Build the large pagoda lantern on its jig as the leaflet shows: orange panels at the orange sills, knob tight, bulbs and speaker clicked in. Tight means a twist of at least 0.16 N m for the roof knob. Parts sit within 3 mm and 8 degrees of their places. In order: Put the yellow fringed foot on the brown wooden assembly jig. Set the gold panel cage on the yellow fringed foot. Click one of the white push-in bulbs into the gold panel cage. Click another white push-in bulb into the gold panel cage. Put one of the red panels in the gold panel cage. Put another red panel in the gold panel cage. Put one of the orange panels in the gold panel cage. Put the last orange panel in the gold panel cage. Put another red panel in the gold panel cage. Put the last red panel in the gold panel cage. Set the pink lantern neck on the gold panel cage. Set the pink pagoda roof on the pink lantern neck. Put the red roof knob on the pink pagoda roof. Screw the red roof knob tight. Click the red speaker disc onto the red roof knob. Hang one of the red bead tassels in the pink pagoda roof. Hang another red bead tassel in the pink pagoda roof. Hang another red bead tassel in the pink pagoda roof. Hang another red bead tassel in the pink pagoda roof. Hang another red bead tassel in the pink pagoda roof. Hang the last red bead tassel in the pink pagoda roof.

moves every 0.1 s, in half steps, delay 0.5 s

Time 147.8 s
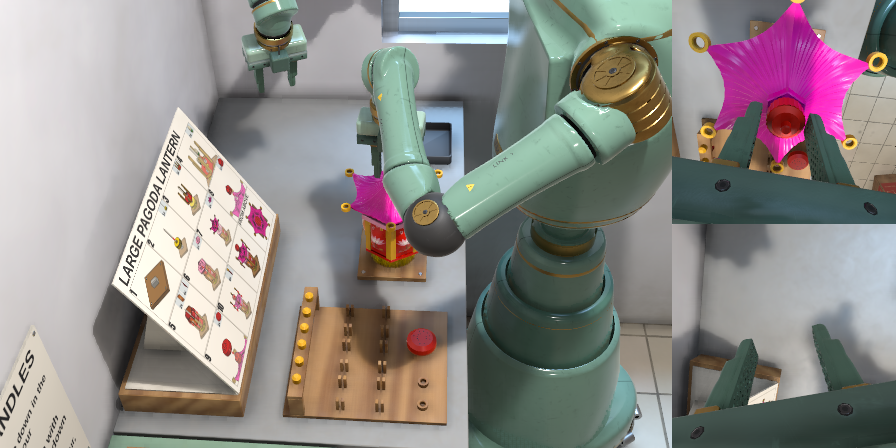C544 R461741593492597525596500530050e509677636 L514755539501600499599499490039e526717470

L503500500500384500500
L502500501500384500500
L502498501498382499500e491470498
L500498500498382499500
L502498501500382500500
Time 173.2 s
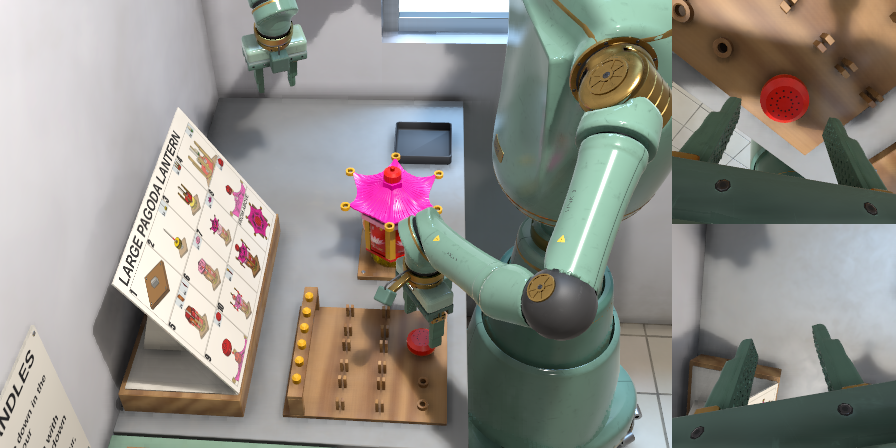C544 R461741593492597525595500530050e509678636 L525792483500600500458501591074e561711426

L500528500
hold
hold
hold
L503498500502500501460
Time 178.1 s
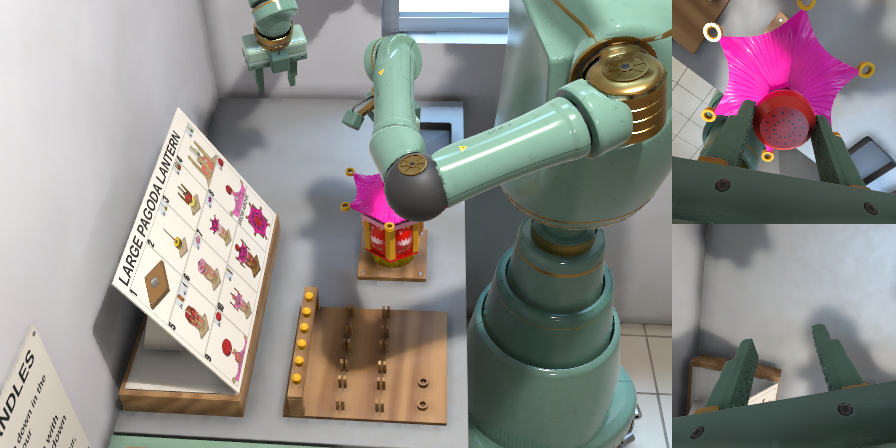C544 R461741593492597525595500530050e509678636 L515750539499600500460499592050e520697467

hold
hold
L500496500
hold
L500498500
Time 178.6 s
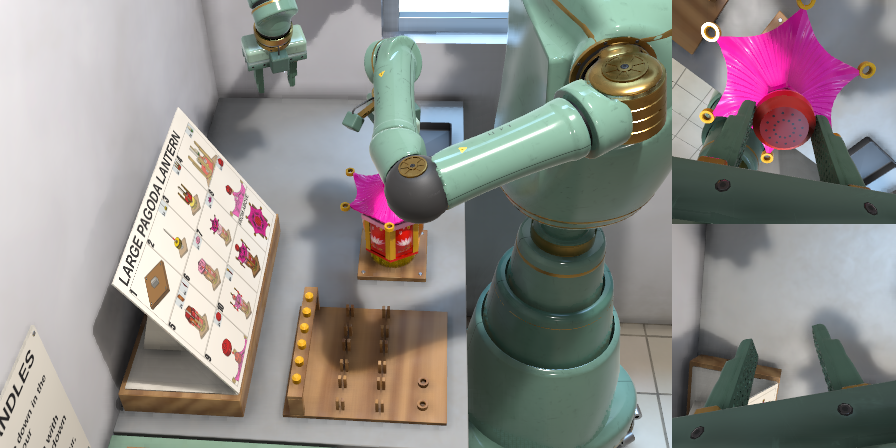C544 R461741593492597525595500530050e509678636 L515750539499600501460499592050e520697466

L503502500
hold
L501500498499500502516
L500498500
hold
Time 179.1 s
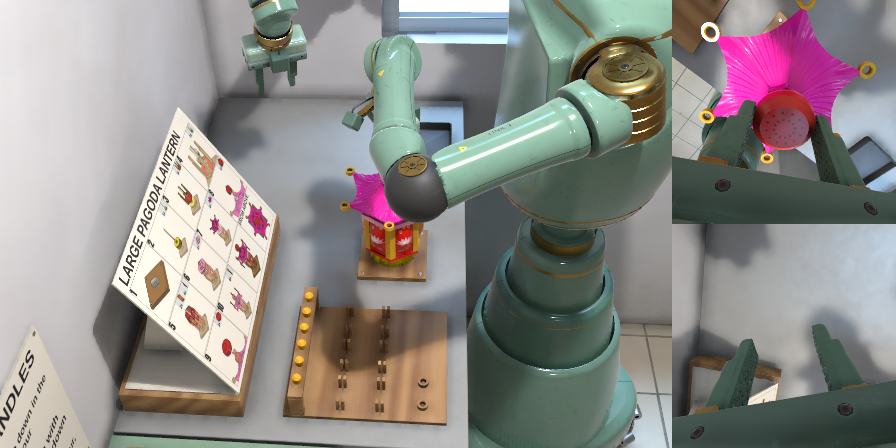C544 R461741593492597525595500530050e509677636 L515750539499600501460499592050e520697466

hold
L501496498
L503476500
L498460499500500500496
L480470490500494500500
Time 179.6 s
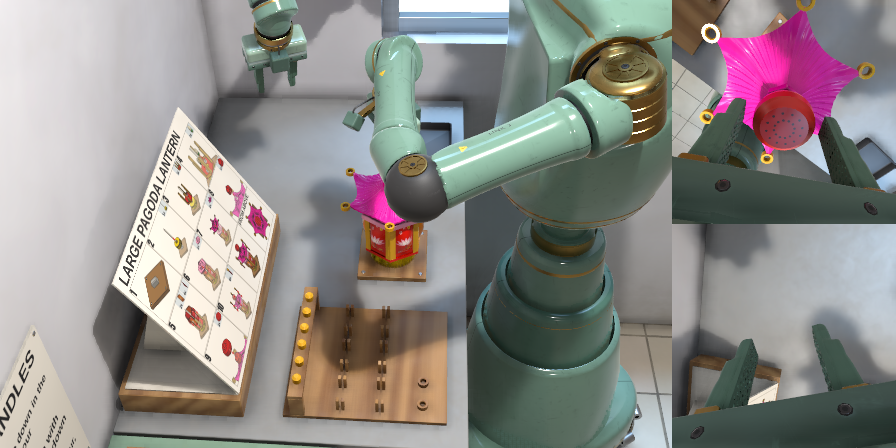C544 R461741593492597525595500530050e509677636 L515750539498600500460499592066e520697467

L459498479501488498492
L439530468501482498500
L425550460500478500494
L420560457499476502500
L421562455499474502493e516548489
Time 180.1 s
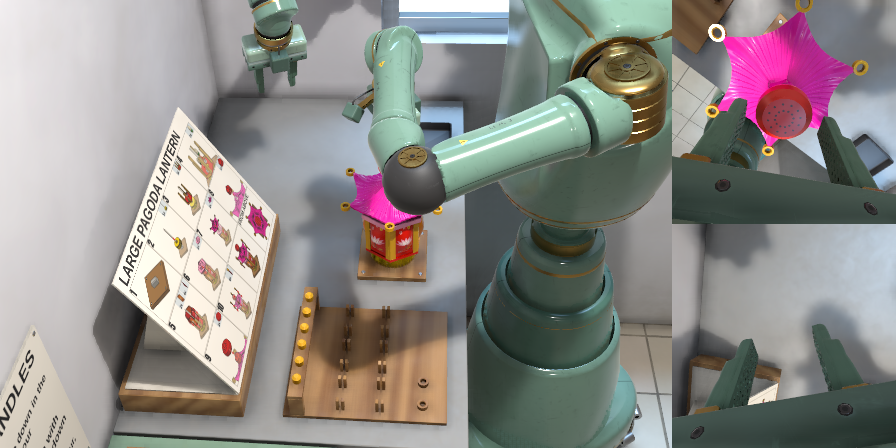C544 R461741593492597525595500530050e509678636 L515746539498600500460499592064e519693467

L425564450500474500500
L430566444500474500493
L436564436500474503500
L446564429500474503494
L458562420500476503500
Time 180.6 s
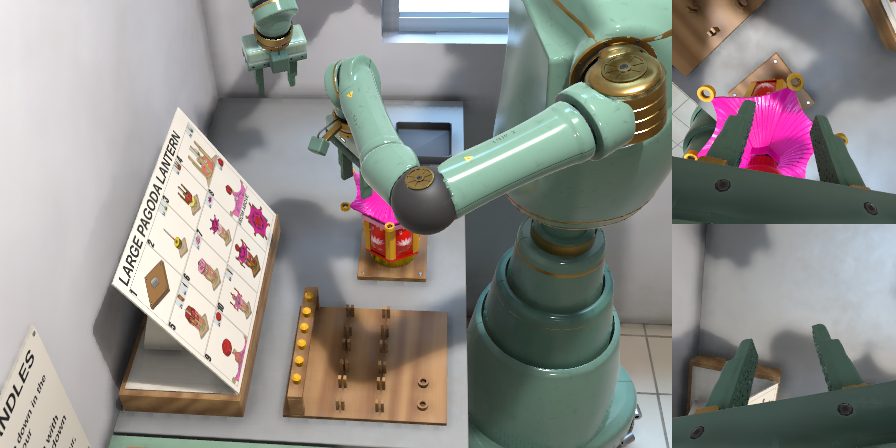C544 R461741593492597525595500530050e509678636 L497755530500600500444500583043e522698462

L469558419499476502497
L479548429499480502500
L486534446499486502500
L493518470500492503500
hold
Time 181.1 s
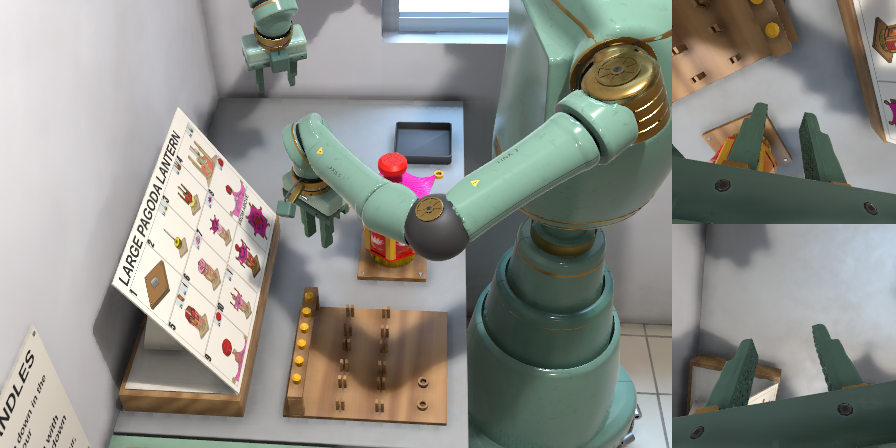C544 R461741593492597525595500530050e509678636 L480772514500600500426500568030e526708459

L501500498500500500500
hold
hold
L500522500
L502544501
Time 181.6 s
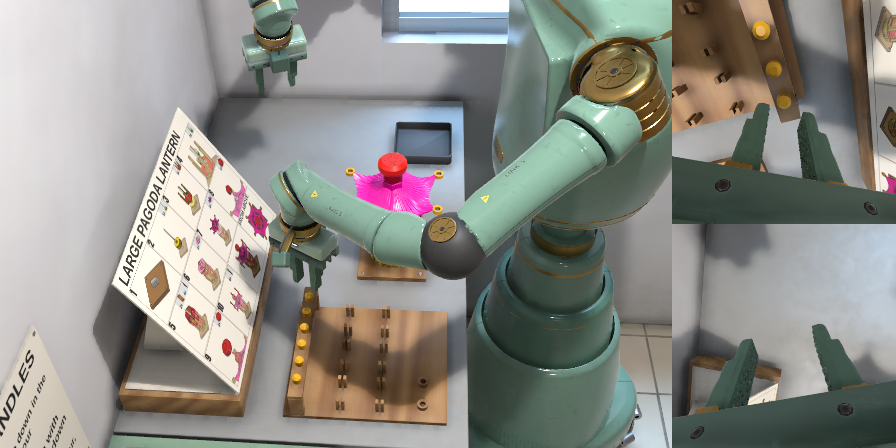C544 R461741593492597525595500530050e509678636 L476782500500600500418500557027e531713455

L502550501
L500540503
L500522500
hold
hold
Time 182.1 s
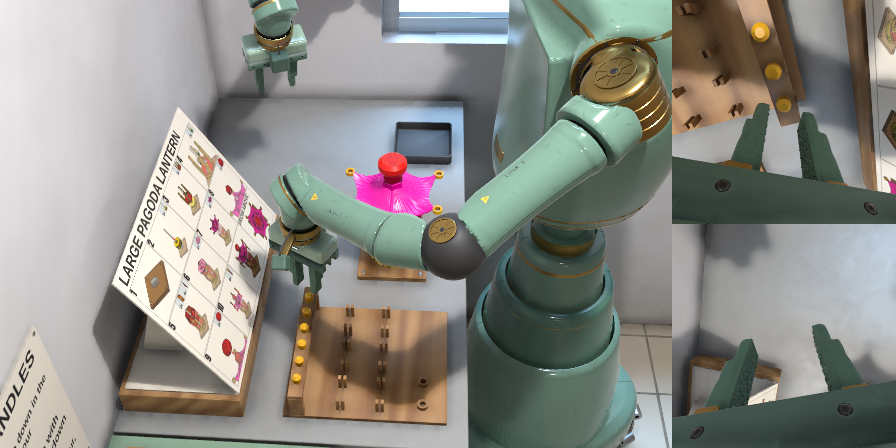C544 R461741593492597525595500530050e509678636 L476783500500600500418500558027e531714455

hold
L500500500500500500473
hold
hold
hold
hold
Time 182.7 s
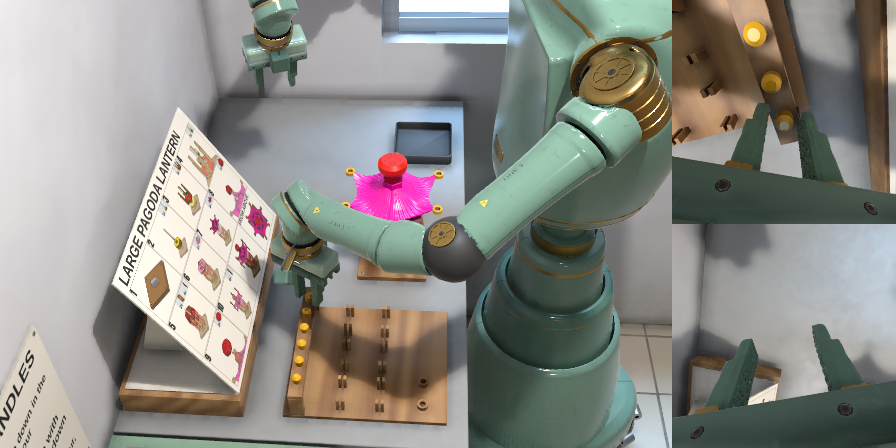C544 R461741593492597525595500530050e509678636 L476792501500600500418500558027e532718458

hold
L502478501
L502456501
L500444500
L503444500
L502444501
L503444502
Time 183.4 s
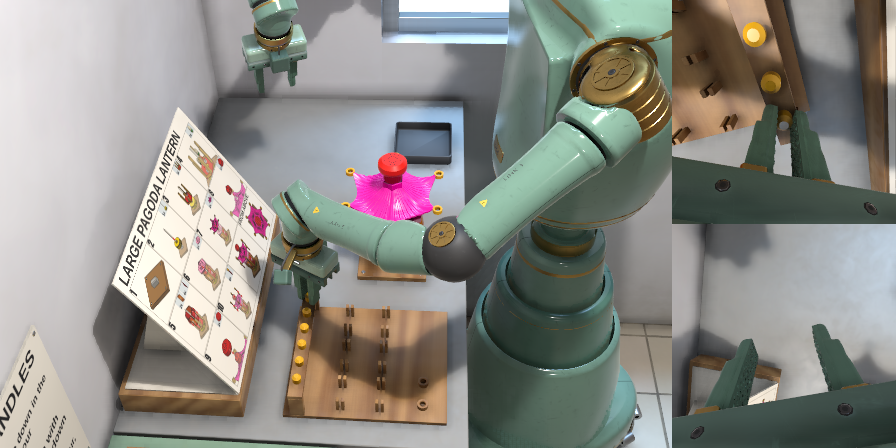C544 R461741593492597525595500530050e509678636 L476791501500600500418500558014e532718458

L506446509
L511446518
L519450532
L529452545500502500500
L538450562
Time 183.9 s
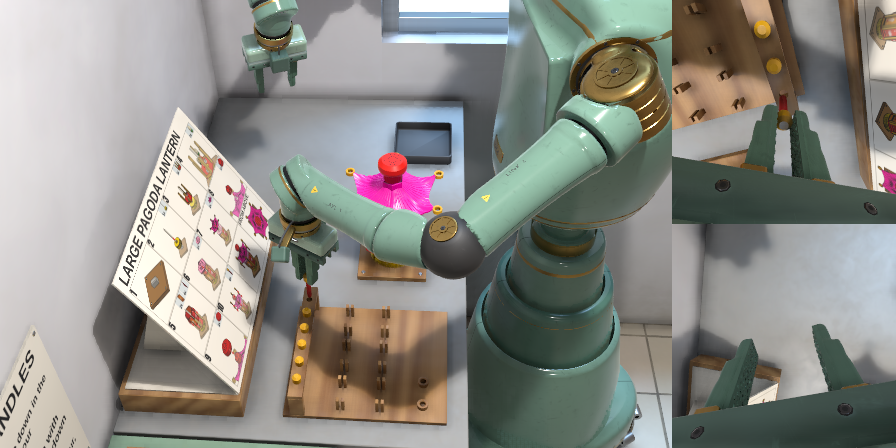C544 R461741593492597525595500530050e509678636 L476777501500600500418500558014e531712454

L544448574498502499500
L548446579
L546446578500502497500
L541454569
L535462557500502500500
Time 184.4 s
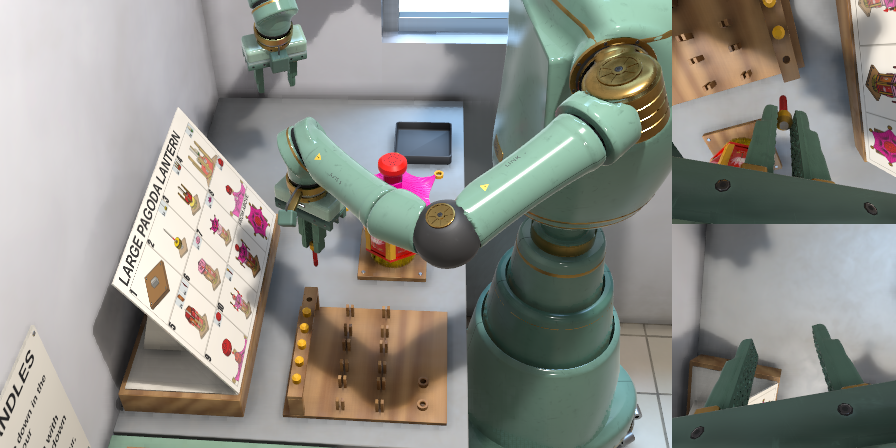C544 R461741593492597525595500530050e509678636 L481764508499600500419499558014e529705453

L520478533
L508490513
L502498501501500498500
hold
L501502498
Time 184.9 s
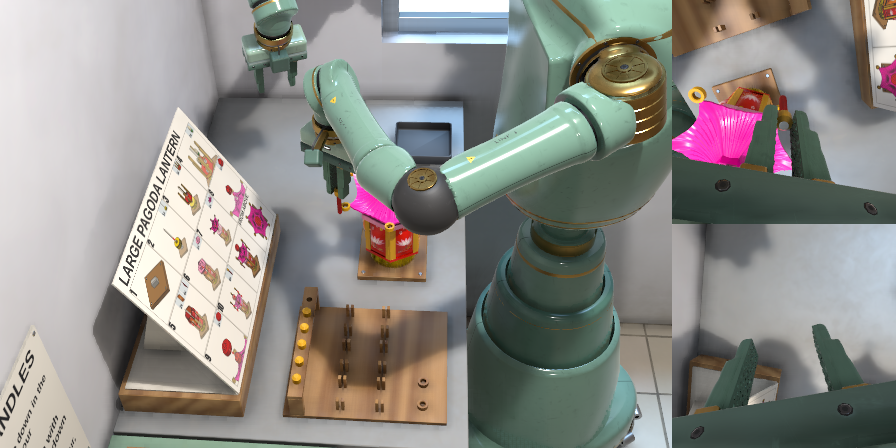C544 R461741593492597525595500530050e509678636 L491751527500600499419500559014e522697460

L500506500
L500510500500500503500
L500516500
L501522498
L503536500
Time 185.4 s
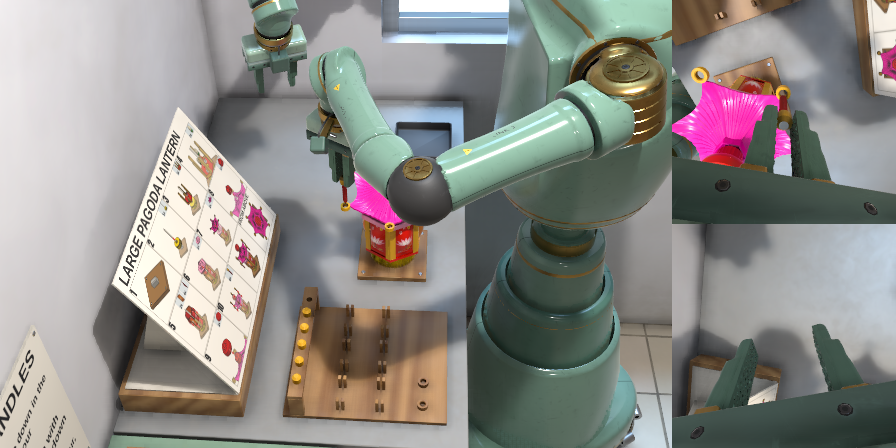C544 R461741593492597525595500530050e509678636 L493750530500600499420500559014e521695463

L501548498
L501546498
L501538498
L501522498
hold
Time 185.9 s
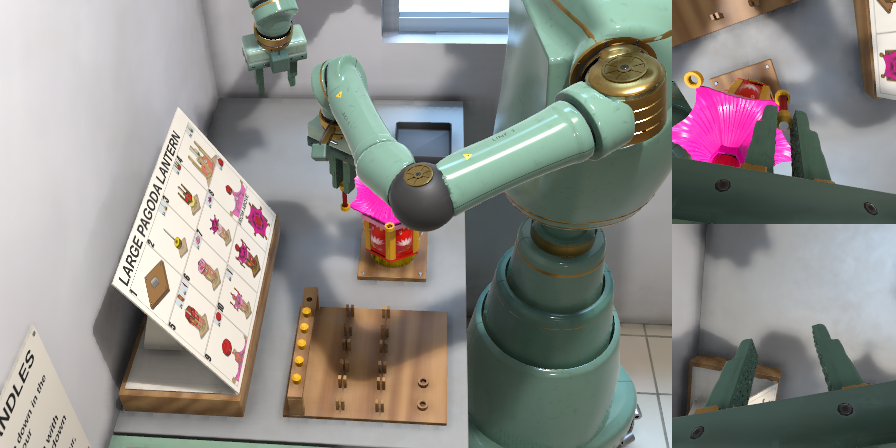C544 R461741593492597525595500530050e509678636 L493753530499600499420499559014e521697463

hold
hold
L503502500498500499514
L503502500498500499511
L502500501500500500500
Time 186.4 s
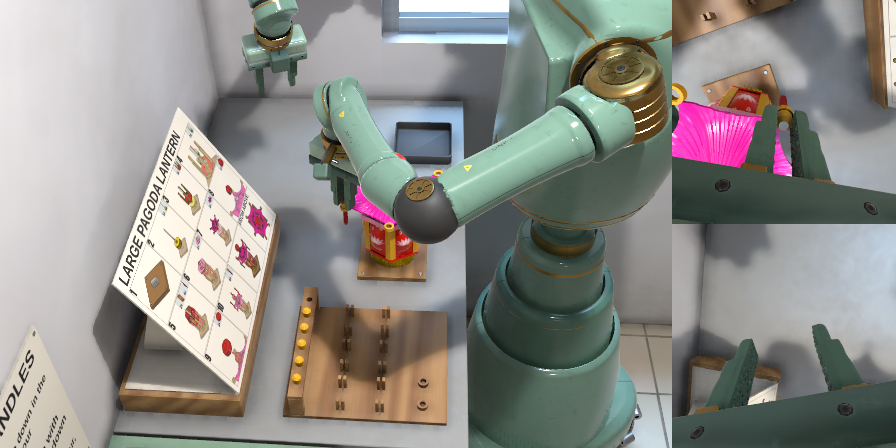C544 R461741593492597525595500530050e509678636 L493763529498600499420499560014e523704463

hold
L501488498
L501466498
L494468485
L481492463
L472524441500498500504
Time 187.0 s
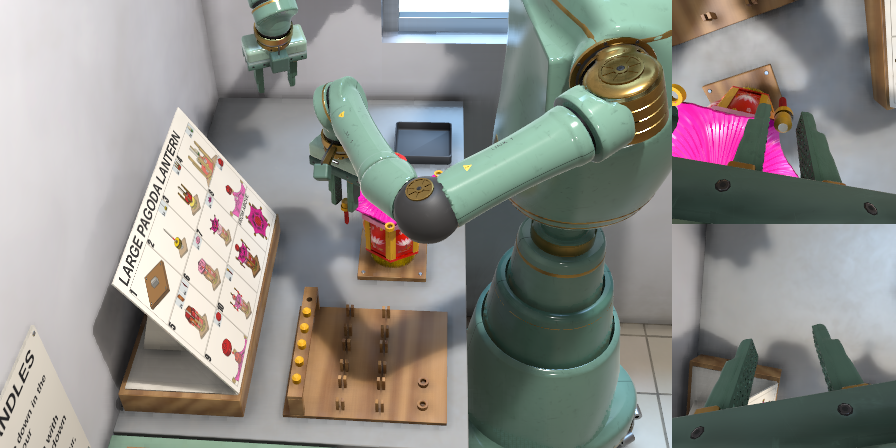C544 R461741593492597525595500530050e509678636 L493763529499600499420500560025e523704463

L466544426
L463552419500498500497
L463554419
L462554421500498500500
L461556420
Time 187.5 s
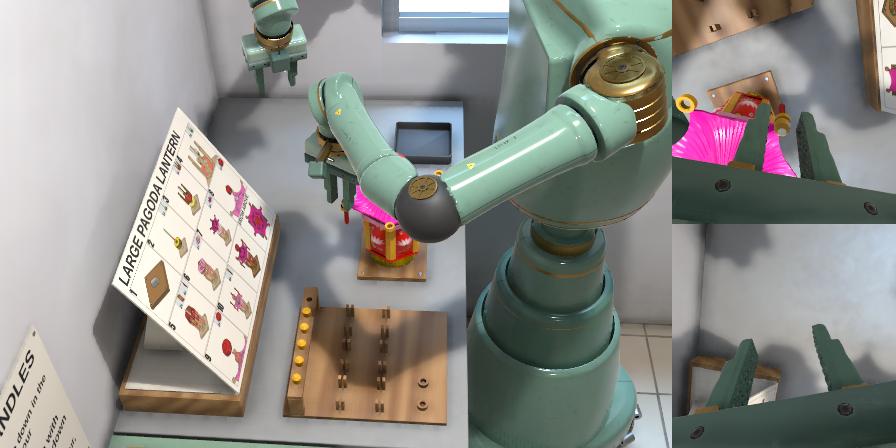C544 R461741593492597525595500530050e509678636 L491760524499600499420500560026e523701461

L463550424502498501500
L468544433
L478530453500500500504
L491514478
L498502496499500502497
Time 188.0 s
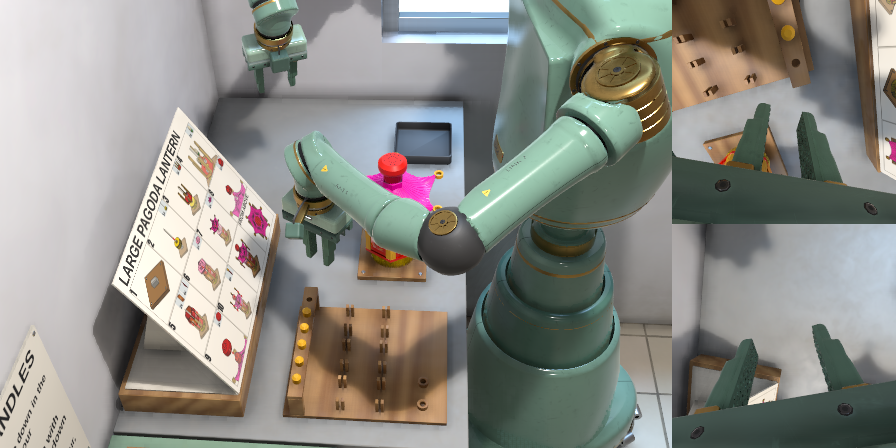C544 R461741593492597525595500530050e509678636 L482772506500600499419500558026e530708452

hold
hold
hold
hold
L500522500
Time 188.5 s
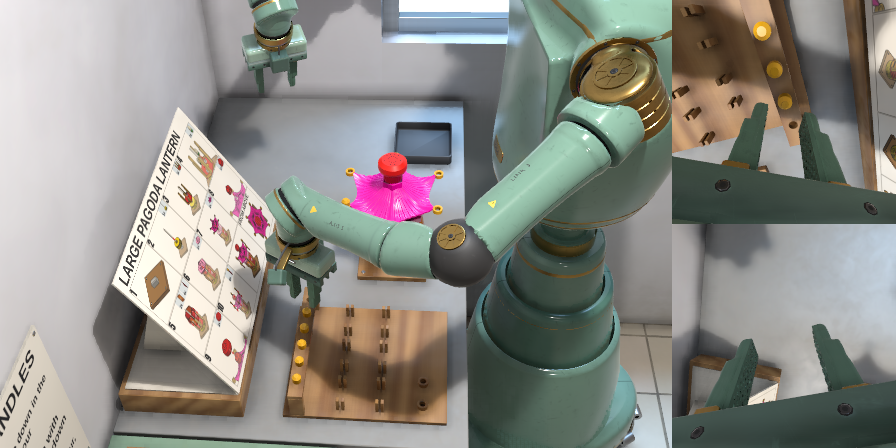C544 R461741593492597525595500530050e509678636 L475782492501600500418501558030e533712451

L500544500
L502550501
L502540501
L500524500
hold
hold
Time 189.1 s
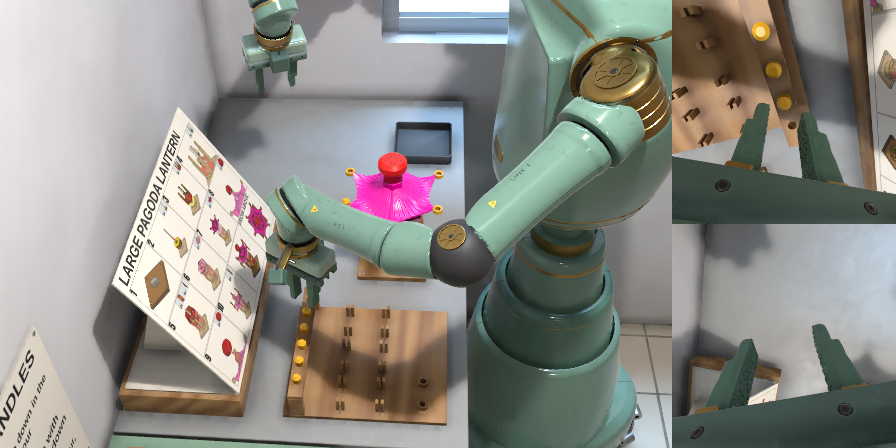C544 R461741593492597525595500530050e509678636 L475783492500600499418500558027e533713451

hold
L500498500502498501473
hold
L502498501500500500500
hold
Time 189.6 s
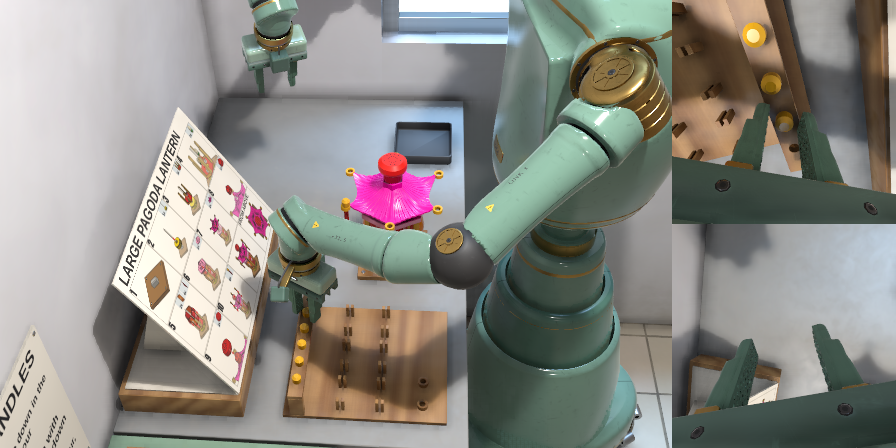C544 R461741593492597525595500530050e509678636 L475792492500600499418500558027e534717454

hold
hold
L501476498
L501452498
L501438498
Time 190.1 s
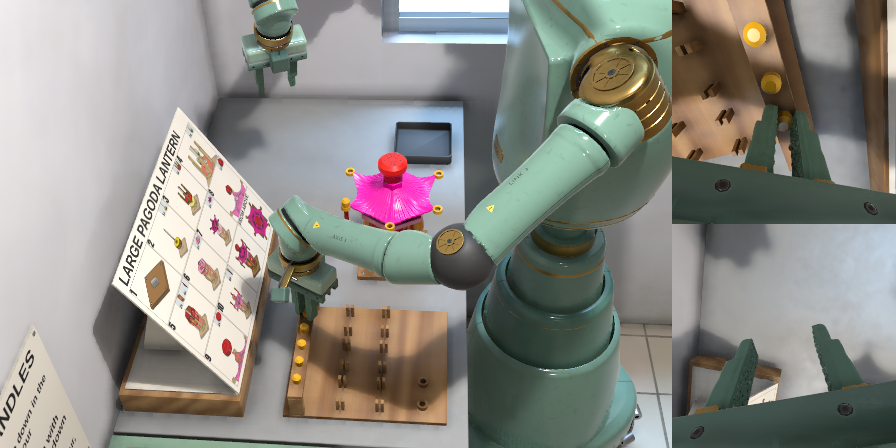C544 R461741593492597525595500530050e509678636 L475792492500600500418500557014e534717454

L502440504
L502444517
L503448532
L506454565
L507456590
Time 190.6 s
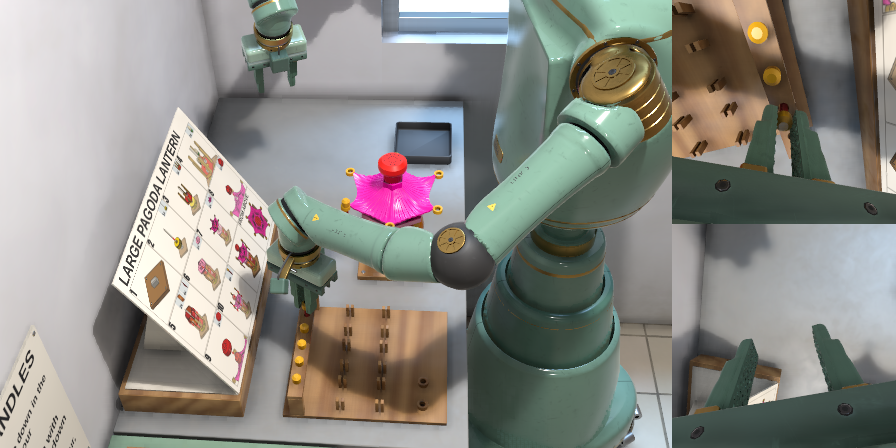C544 R461741593492597525595500530050e509678636 L475786492499600500418500557014e534715452

L507458606498502499500
L509458610
L513458608501502498500
L520458606501502498500
L530458603
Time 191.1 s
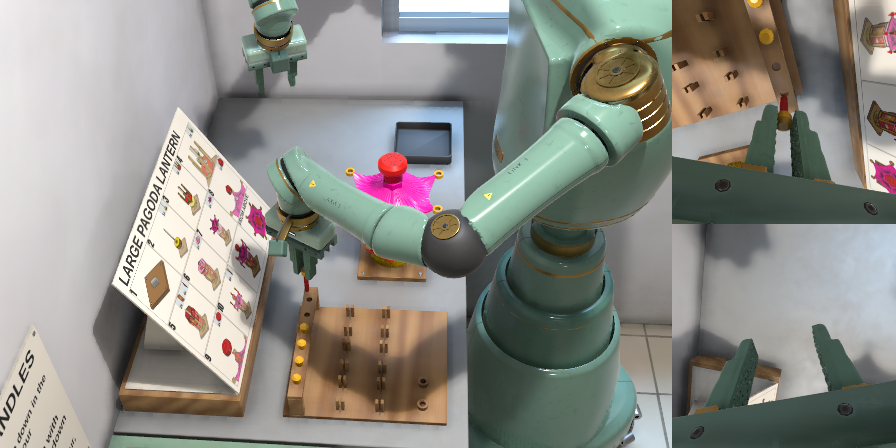C544 R461741592492597525595500530050e509678636 L476772501500600500418500557014e531709452

L542456600
L555458592500502500500
L564460584
L564466571
L553470556500500497500
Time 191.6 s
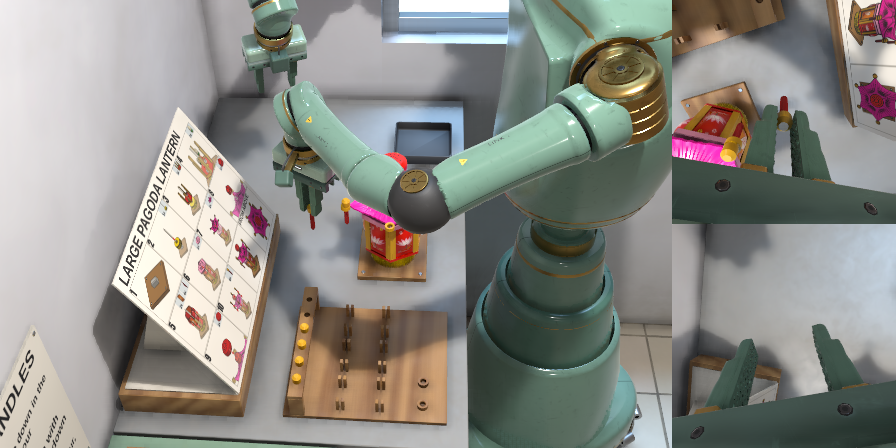C544 R461741593492597525595500530050e509678636 L479761529500600499419501558014e521704468

L531484531
L512494511
hold
hold
hold
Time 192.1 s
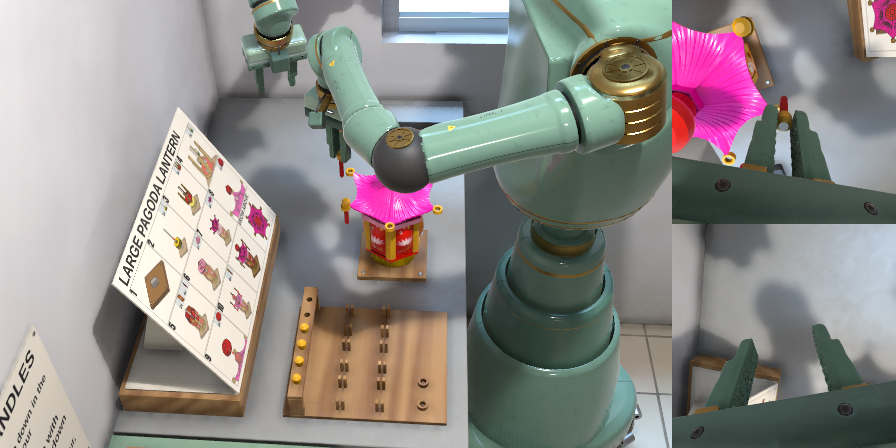C544 R461741593492597525595500530050e509678636 L493751551500600499419500559014e516696481

L501502498
L500508497499500502500
L500514497
L501522498
L501536498
L501548498
